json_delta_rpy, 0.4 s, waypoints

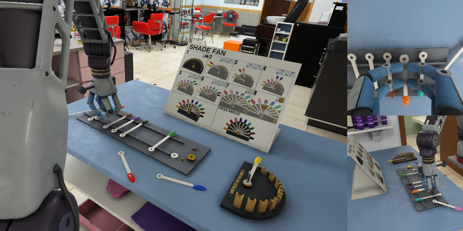R 748 352 35, 0 0 -100, 3 100 0, 4, tips 18 -10 130, 18 9 130, -18 10 130, -18 -10 130. Base. Camera 267 -215 437, 76 45 -48, 54 -84 6

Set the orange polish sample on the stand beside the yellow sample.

{"arm": {"position": {"x": -1.4, "y": -72.1, "z": 40.0}, "grip": 0.00, "thumb": {"thumb_x": 0.0, "thumb_y": 7.5, "thumb_z": -4.5}, "index": {"index_x": 0.0, "index_y": -13.0, "index_z": -8.0}, "middle": {"middle_x": 0.0, "middle_y": -14.0, "middle_z": -9.0}, "ring": {"ring_x": 0.0, "ring_y": 15.0, "ring_z": -9.0}}}
